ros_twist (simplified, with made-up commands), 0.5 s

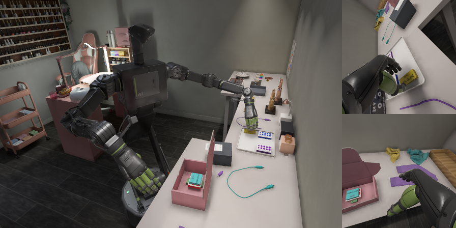R 638 -260 244, -10 47 -88, 100 5 -9, 96, tips 15 -12 123, 21 106 124, 4 106 125, -13 107 122, -28 104 102. L 424 562 53, 20 15 -97, -64 77 -1, 42, tips 15 -19 124, 21 -75 125, 4 -75 125, -12 -76 122, -27 -78 109. Base. Camera 1171 -463 774, -77 44 -46, 52 85 -5

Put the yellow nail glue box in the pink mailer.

right_twist: {linear: {x: 0.000, y: 0.000, z: 0.000}, angular: {x: 0.00, y: 0.00, z: 0.00}}
right_gripper: {position: 0.096}
right_thumb: {thumb_x: 0.000, thumb_y: 0.000, thumb_z: 0.000}
right_index: {index_x: 0.000, index_y: 0.000, index_z: 0.000}
right_middle: {middle_x: 0.000, middle_y: 0.000, middle_z: 0.000}
right_ring: {ring_x: 0.000, ring_y: 0.000, ring_z: 0.000}
right_little: {little_x: 0.000, little_y: 0.000, little_z: 0.000}
left_twist: {linear: {x: 0.004, y: -0.004, z: -0.048}, angular: {x: 0.00, y: 0.00, z: 0.00}}
left_gripper: {position: 0.041}
left_thumb: {thumb_x: 0.000, thumb_y: 0.000, thumb_z: 0.000}
left_index: {index_x: 0.000, index_y: 0.000, index_z: 0.000}
left_middle: {middle_x: 0.000, middle_y: 0.000, middle_z: 0.000}
left_ring: {ring_x: 0.000, ring_y: 0.000, ring_z: 0.000}
left_little: {little_x: 0.000, little_y: 0.000, little_z: 0.000}
cmd_vel: {linear: {x: 0.000, y: 0.000}, angular: {z: 0.000}}
